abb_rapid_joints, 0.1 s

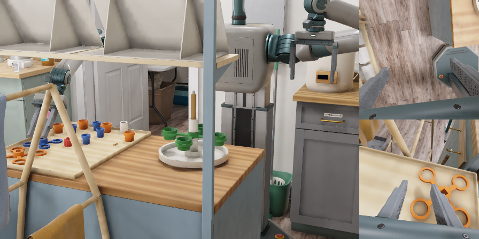R joints 99 56 -121 73 -87 26 13, 834 -515 92, 70 9 -71, 12 -99 0, 49. L joints 123 72 -93 122 -66 108 -127, 427 400 304, 0 0 -100, 0 -100 0, 128. Torso joints 725. Base. Camera 2226 708 618, -88 -41 -26, -42 91 0
T_ROB_R: MoveAbsJ [99.4,55.9,-120.7,72.6,-87.3,25.5,13.3], vmax, fine, tool0;
T_ROB_R: g_MoveTo 48.6;
T_ROB_L: MoveAbsJ [122.8,71.7,-93.4,121.6,-66.1,107.8,-126.6], vmax, fine, tool0;
T_ROB_L: g_MoveTo 128.0;
Set_torso [724.9];
Set_base [0.0,0.0,0.0];

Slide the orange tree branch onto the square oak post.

T_ROB_R: MoveAbsJ [93.5,52.5,-115.9,58.2,-76.7,26.4,1.8], vmax, fine, tool0;
T_ROB_L: MoveAbsJ [122.8,71.7,-93.4,121.7,-66.1,107.7,-126.6], vmax, fine, tool0;
Set_torso [725.8];
Set_base [0.1,0.0,0.0];
